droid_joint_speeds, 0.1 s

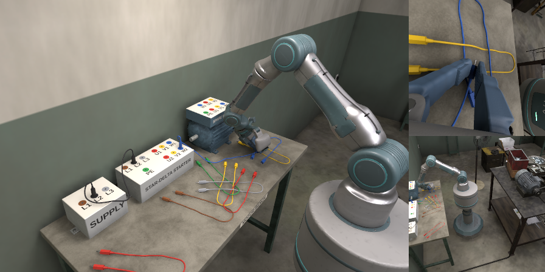R joints -7 49 101 -41 58 -56, 531 -81 22, -22 -59 -78, -97 1 26, 12. Torso joints 179. Base. Camera -196 765 731, 70 -50 -52, -56 -83 4

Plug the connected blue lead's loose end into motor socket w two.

[-0.29, 0.08, 0.32, -1.02, 0.07, 0.79, 0.86, 0.000, 0.000, 0.000, 0.00]
